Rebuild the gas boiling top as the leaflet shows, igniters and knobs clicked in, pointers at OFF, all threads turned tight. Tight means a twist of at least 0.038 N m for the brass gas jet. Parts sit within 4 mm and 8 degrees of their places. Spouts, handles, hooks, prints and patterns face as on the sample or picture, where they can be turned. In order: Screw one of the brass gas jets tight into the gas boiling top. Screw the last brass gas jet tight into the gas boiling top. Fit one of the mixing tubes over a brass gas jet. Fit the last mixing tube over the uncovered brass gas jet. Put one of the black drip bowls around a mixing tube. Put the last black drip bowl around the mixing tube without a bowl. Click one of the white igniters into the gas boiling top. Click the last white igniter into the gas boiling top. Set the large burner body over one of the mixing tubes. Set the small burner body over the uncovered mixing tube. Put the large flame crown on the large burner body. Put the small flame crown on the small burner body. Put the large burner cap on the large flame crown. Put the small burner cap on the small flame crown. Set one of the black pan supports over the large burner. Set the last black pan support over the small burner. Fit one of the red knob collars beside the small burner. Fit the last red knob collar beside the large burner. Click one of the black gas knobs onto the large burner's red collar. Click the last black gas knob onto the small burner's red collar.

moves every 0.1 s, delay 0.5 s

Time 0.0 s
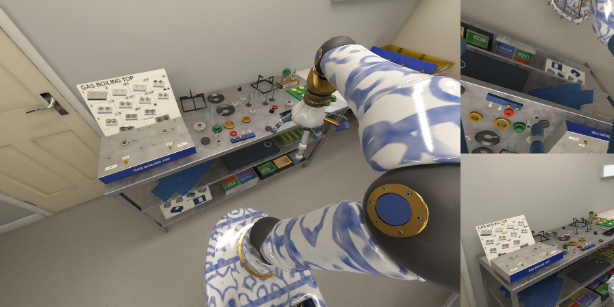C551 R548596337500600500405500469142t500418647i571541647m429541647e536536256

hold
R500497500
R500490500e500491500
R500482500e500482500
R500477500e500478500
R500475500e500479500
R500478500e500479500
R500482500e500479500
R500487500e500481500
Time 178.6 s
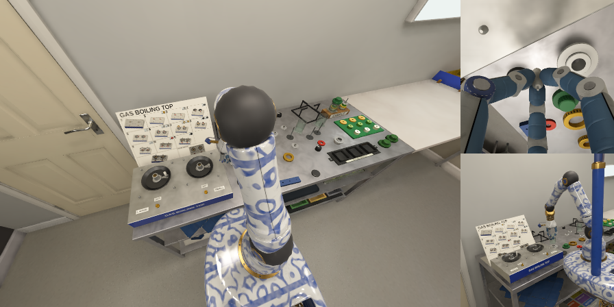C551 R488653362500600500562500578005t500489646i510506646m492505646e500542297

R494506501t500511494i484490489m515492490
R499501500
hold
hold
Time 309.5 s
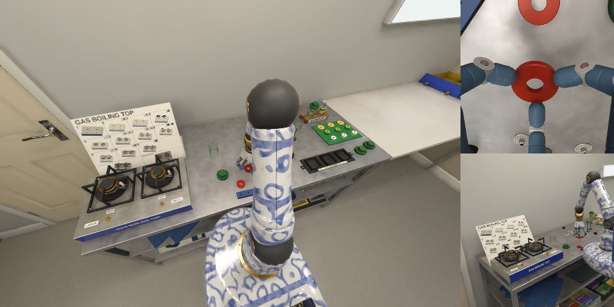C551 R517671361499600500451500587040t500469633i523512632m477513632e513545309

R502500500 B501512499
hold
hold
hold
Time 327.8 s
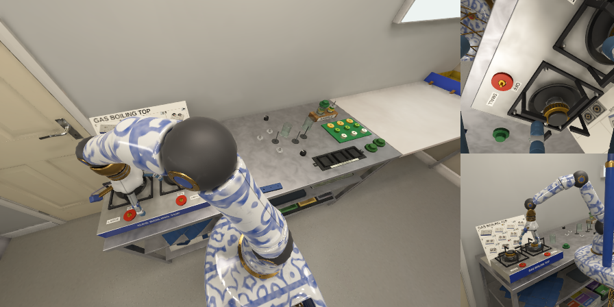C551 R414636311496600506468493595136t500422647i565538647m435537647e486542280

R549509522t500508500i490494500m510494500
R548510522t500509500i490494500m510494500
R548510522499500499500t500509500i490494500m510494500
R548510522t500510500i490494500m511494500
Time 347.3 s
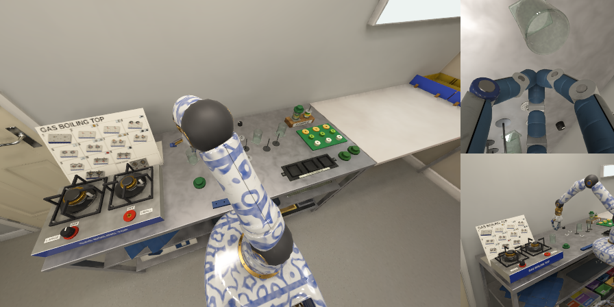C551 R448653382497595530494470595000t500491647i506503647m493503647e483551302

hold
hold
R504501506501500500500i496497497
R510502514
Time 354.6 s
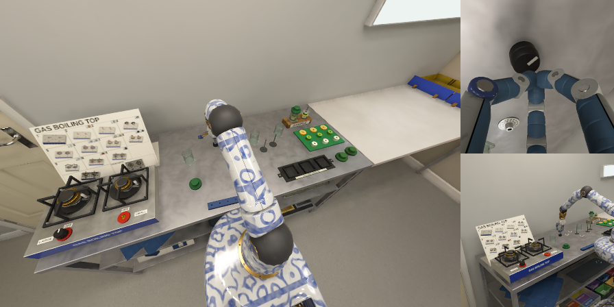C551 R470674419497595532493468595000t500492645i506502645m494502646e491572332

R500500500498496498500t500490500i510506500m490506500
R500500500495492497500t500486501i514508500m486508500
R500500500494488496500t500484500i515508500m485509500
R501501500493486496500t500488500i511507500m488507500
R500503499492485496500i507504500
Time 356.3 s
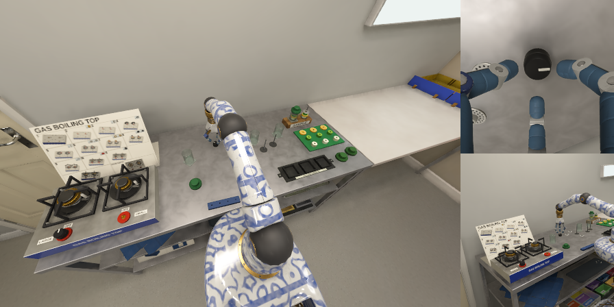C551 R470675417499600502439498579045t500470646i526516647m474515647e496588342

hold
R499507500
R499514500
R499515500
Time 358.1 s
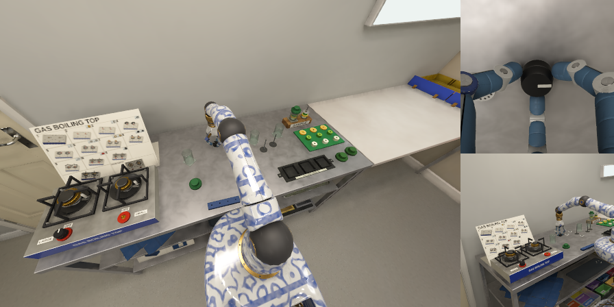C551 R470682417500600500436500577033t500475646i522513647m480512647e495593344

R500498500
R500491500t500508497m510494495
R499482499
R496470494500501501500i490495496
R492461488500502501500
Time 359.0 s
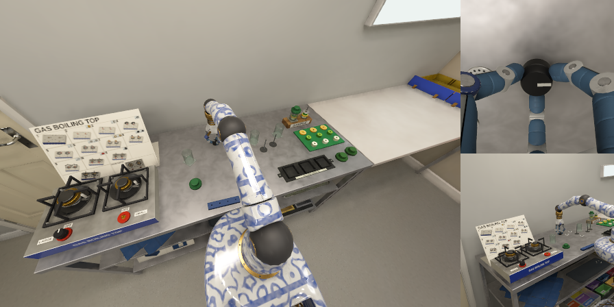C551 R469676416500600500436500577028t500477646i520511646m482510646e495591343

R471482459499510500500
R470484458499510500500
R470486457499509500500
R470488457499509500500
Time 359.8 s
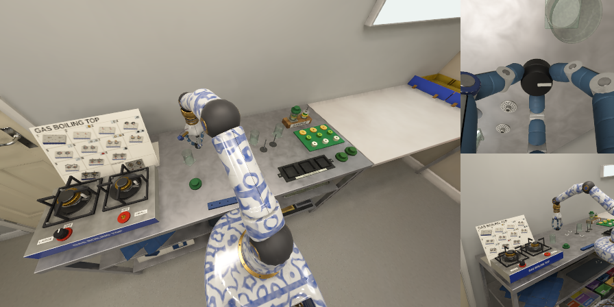C551 R448653387499600501456499590028t500477646i520511646m482510646e488563323

R469491457499509500500
R469491457499509500500
R470492457500510500500
R469492457500510500500
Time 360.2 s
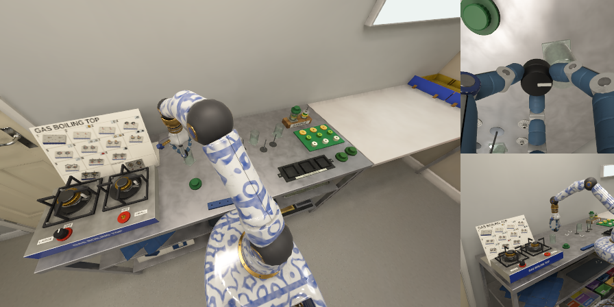C551 R434649368499600501470499595028t500477646i520511646m482510646e484556311

R469492457499510500500
R469494457499510500500
R469495457500509501500
R469496457500509501500
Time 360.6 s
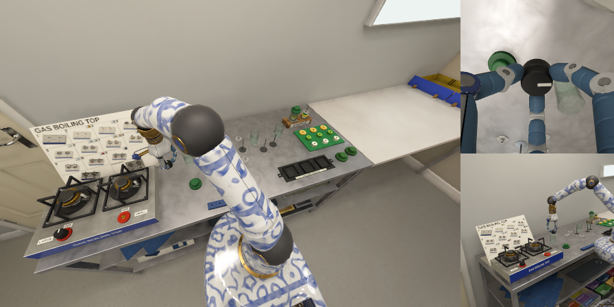C551 R420645348500600500484500599028t500477646i520511646m482510646e479553301

R469499456500510500500
R469502457500510500500
R470506458499510500500
R472512459499509500500
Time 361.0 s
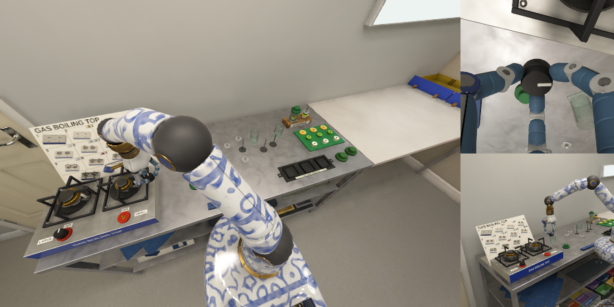C551 R407642329500600500500500600028t500477646i520511646m482510646e474552292

R477523468500507501500
R484531478500505501500
R492528490
R498520497
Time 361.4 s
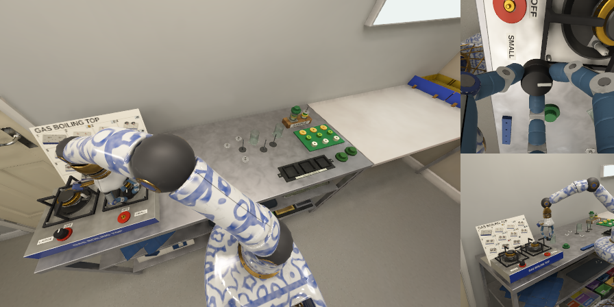C551 R394642312500600500513500599028t500477646i520511646m482510646e467555285

R501510500
hold
hold
hold
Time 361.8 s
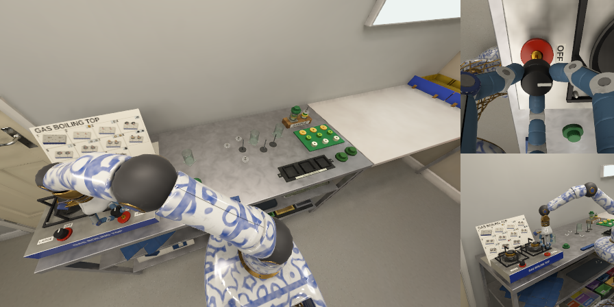C551 R384653297500600500524500597028t500477646i520511646m482510646e459562279

R500503501499501501500t500516493i481489490m519489490
R501506502499501502500t500526486i469482479m530483479
R501507502499501501500t500530483i465480473m535480473
R501506501t500529483
R500504500i465480472
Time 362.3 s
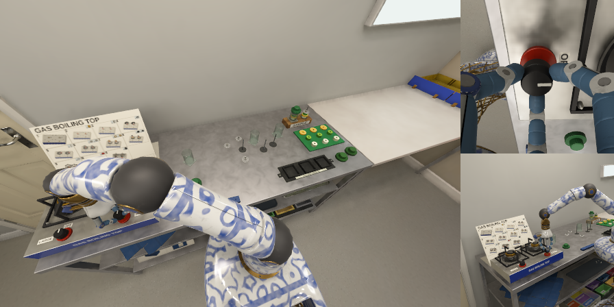C551 R384657297500600499524501597028t500477646i520511646m482510646e457564279

R500502500
hold
hold
R500505500
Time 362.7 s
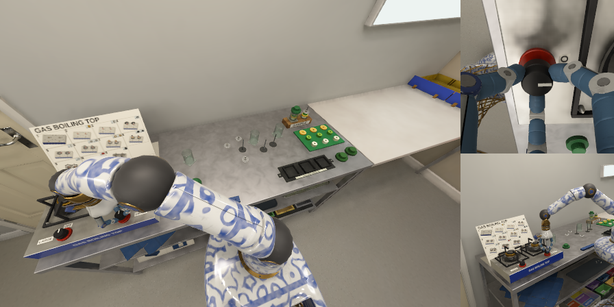C551 R384659297498600498525502597026t500478645i519511646m483510646e457564280

R500510500
R500512501
R500514501
R500514501t500528484i465480474m535480472
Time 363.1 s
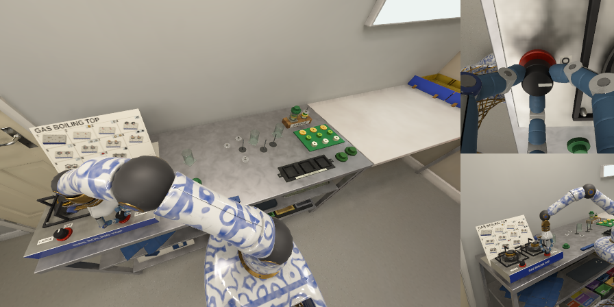C551 R384660297498600498526502597026t500479645i519511646m483510646e457564280

hold
hold
R500509501
R500504501
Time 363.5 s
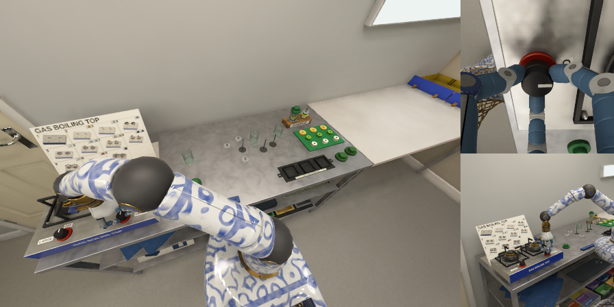C551 R383662297498600498526502597026t500479645i518511645m483510646e456565281

R500500500
R500497500
R500497501
hold
hold
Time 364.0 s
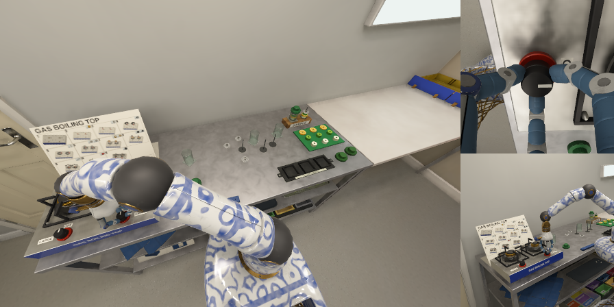C551 R383662297498600498526502597026t500478645i518511645m483509645e456565281

Rt500515493i480489489m520489489
R500498500t500501500i499500500m501500500
Rt500499500i501500500m499500500
R500499500t500499499i501501499m499500499
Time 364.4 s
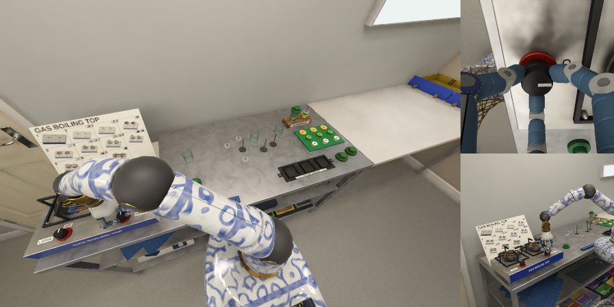C551 R384661297498600498526502597026t500478645i518511645m483509645e457565280

Rt500499499i501501499m499500499
R500499500t500498500i502501500m499501500
R500492500t500490501i508504501m491506500
R500483500t500489501i509505501m489507500
R501470500t500492501i508504501
R502458501
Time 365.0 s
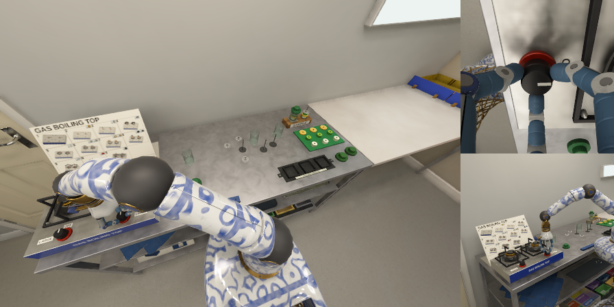C551 R384661297498600498526502597031t500476645i520512646m480510646e457565280

R508453503i502501500
R516454506i501501500m500501501
R528463512
R538473516
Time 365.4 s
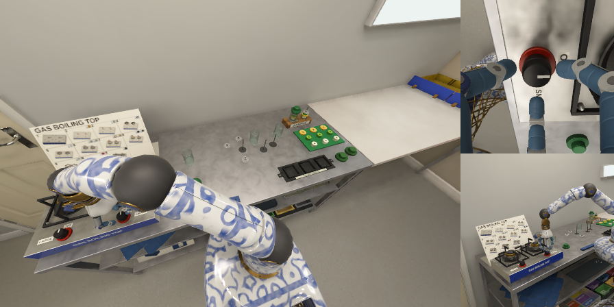C551 R384656297498600498526502597049t500466646i528516646m472516646e458563280

R543482518501500499500
R546488520
R547490520
R547490520
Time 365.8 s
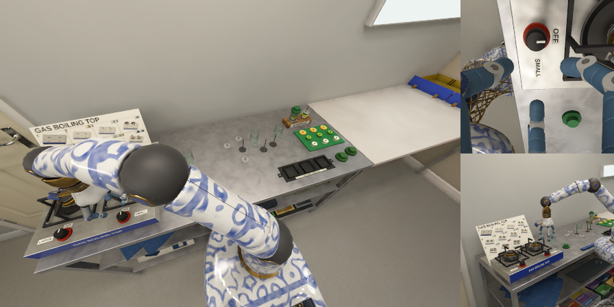C551 R389636299498600498526502597055t500465647i531518647m469518646e465556280

R544491520
R540492518501500498500
R530494513
R519496508
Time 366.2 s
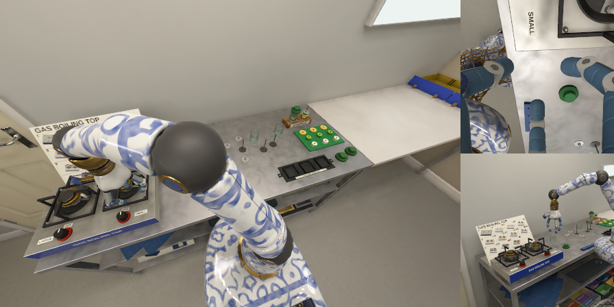C551 R408628308498600499526501597055t500465647i531518647m469518647e481545280

R508498504
R502500501
hold
hold
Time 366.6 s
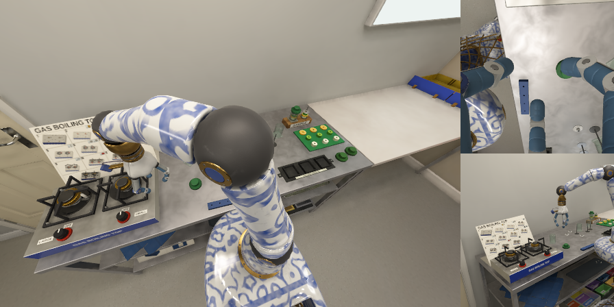C551 R426624316498600500526500597055t500465647i531518647m469518647e495539279

hold
hold
hold
hold
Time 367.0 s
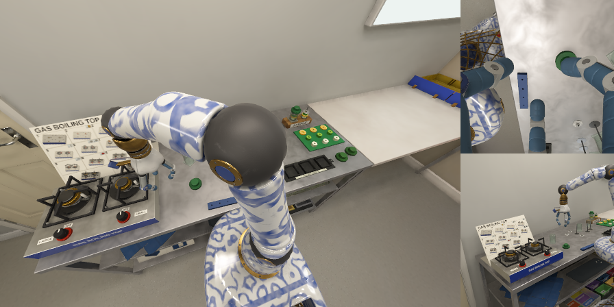C551 R430624317499600500526500597055t500465647i531518647m469518647e498538278

hold
hold
hold
hold
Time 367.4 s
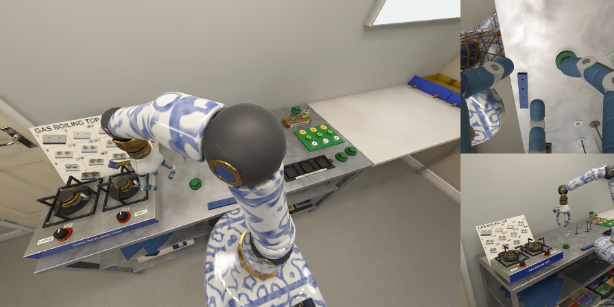C551 R430624317499600500526500597055t500465647i531518647m469518647e498538278

hold
hold
hold
hold
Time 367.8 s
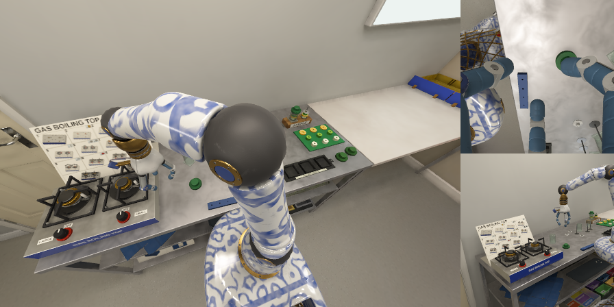C551 R430624317499600500526500597055t500465647i531518647m469518647e498538278

done
